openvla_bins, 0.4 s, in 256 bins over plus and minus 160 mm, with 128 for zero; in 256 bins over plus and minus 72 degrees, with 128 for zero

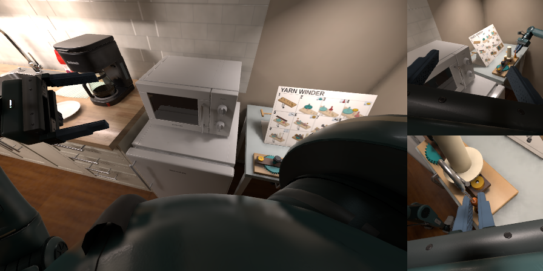R 518 154 555, -57 9 82, 67 -52 53, 10. L -223 -73 278, 89 -29 35, 39 88 -27, 110. Base. Head -28 49. Camera 1421, 0 -66 -75

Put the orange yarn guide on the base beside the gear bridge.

129 130 129 128 128 128 1 128 128 128 128 128 128 255 128 128 128 128 128
